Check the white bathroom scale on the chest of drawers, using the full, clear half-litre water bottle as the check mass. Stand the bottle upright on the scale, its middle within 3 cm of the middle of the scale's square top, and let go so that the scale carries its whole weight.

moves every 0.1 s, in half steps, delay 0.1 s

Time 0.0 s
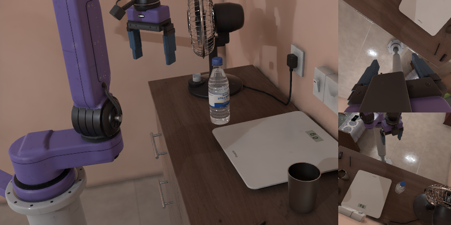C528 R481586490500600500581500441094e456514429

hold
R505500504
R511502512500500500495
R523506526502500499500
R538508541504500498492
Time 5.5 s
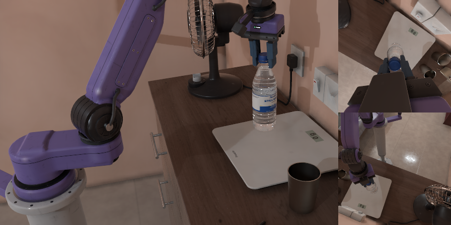C528 R553600493510599514581501441032e493530448

R526508461e509498488
R514508476499500498500
R503504494
hold
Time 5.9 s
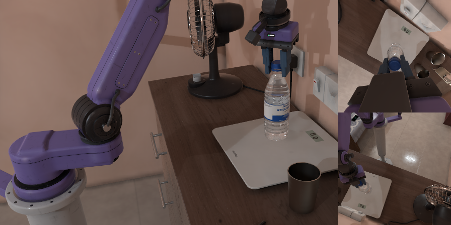C528 R557602486510599514581500441032e495530446

hold
hold
hold
R500508500
R500520500
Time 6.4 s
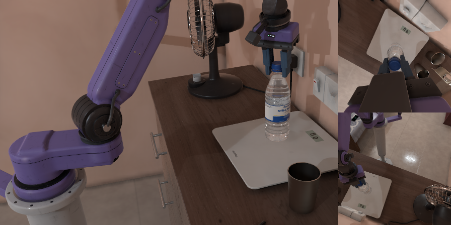C528 R557603487510599514581500441032e495531446

R500526500
R500524500
R499516498
R500508500
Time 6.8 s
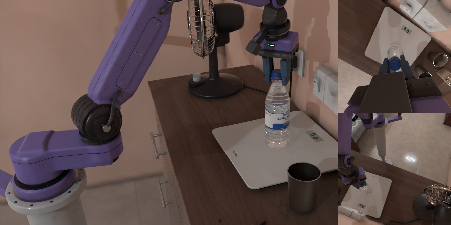C528 R558609486510599514581500441032e496532446

R500502500
hold
hold
R500504500500500500520
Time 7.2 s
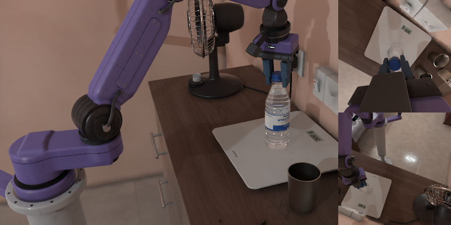C528 R558609487510598514581500441032e496532446

hold
hold
hold
hold
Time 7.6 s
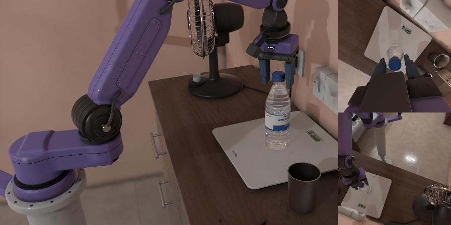C528 R558610487510598514581500441052e496532446

hold
R499494498500500500514
R496484497
R495468496500500500516
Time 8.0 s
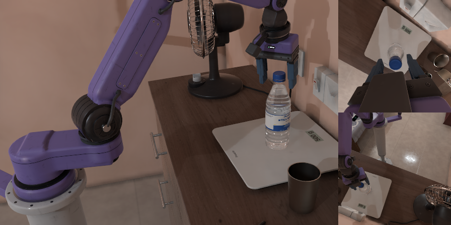C528 R557608486510598514581500441066e496531446

R496450493
R496432493500500500512
R494418494
R494420494
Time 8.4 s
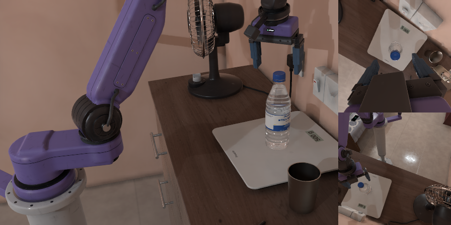C528 R556593485511598514581500441094e492528444

R497432495
R498450496
R499468498
R499484498
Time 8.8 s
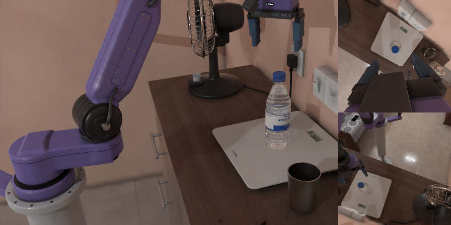C528 R556582484511598514581500441094e490526444

hold
hold
hold
hold
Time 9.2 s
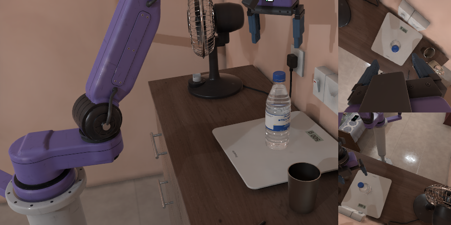C528 R555581484510598514581500441094e490526444

hold
hold
hold
hold
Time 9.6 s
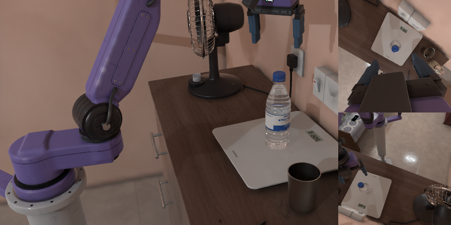C528 R555581484510598514581500441094e490526444

hold
hold
hold
hold
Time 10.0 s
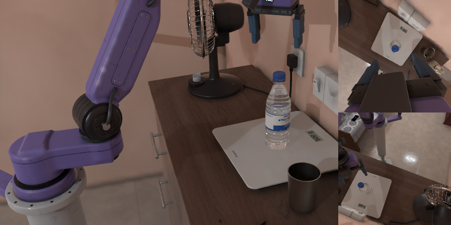C528 R555581484510598514581500441094e490526444

done
